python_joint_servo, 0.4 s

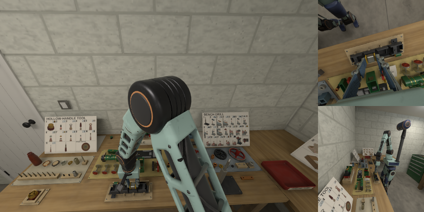R joints -37 29 6 126 -11 21 52, 333 271 89, 7 4 -100, -1 100 4, 36. Torso joints 452. Base. Camera 11 132 759, 88 -3 -48, -3 -100 0
arm.servo_j([-0.651, 0.503, 0.106, 2.196, -0.199, 0.372, 0.912])
arm.gripper.move(0.036)
torso.move(0.452)
base.move(0.000, 0.000, 0.000)

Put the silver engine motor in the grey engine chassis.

arm.servo_j([-0.660, 0.520, 0.098, 2.193, -0.202, 0.364, 0.921])
arm.gripper.move(0.025)
